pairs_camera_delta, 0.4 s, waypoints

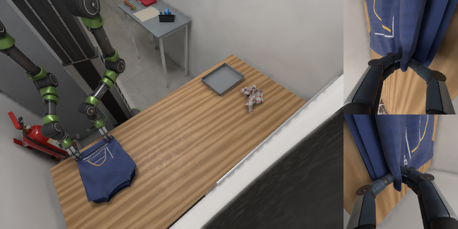R -595 272 1019, 51 84 19, 31 3 -95, 4, tips 0 -18 143, 12 3 146, -12 3 147. L -422 156 1072, 50 84 19, -31 -3 95, 4, tips 0 19 143, 12 -2 146, -12 -3 146. Base. Camera 1049, -8 -52 -85

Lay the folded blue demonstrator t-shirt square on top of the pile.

R: position x=+0 y=+0 z=+0 rotation rx=+0.1 ry=-0.1 rz=+0.0 grip=+35 thumb thumb_x=+0 thumb_y=-9 thumb_z=+3 index index_x=+0 index_y=+24 index_z=+1 middle middle_x=+0 middle_y=+25 middle_z=-1 | L: position x=+0 y=+0 z=+0 rotation rx=+0.0 ry=-0.1 rz=+0.0 grip=+35 thumb thumb_x=+0 thumb_y=+8 thumb_z=+3 index index_x=+0 index_y=-25 index_z=+0 middle middle_x=+0 middle_y=-25 middle_z=+1 | base forward=+0 left=+0 turn_left=+0.0
